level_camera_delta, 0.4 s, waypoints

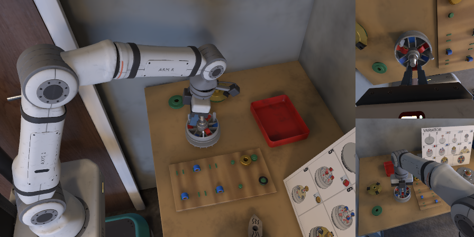R -19 733 587, -23 97 -1, 2 0 -100, 13. Camera 829, -7 78 63, 100 9 0

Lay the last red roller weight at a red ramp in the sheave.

R500523500500500500487
